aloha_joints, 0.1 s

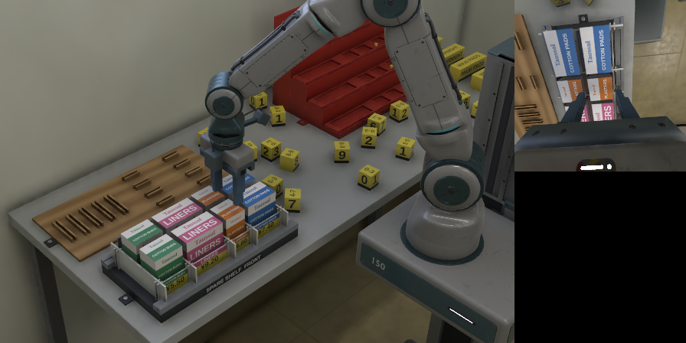R joints 58 18 9 115 -4 47 133, 334 -337 149, 0 0 -100, 1 100 0, 52. Torso joints 545. Base. Camera 1174 622 1115, -56 -59 -58, -72 69 0
[1.019, 0.320, 0.154, 2.014, -0.070, 0.813, 2.329, 0.48, 0.545, 0.000, 0.000, 0.000]

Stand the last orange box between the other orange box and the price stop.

[1.017, 0.266, 0.150, 1.970, -0.053, 0.909, 2.314, 0.84, 0.545, 0.000, 0.000, 0.000]
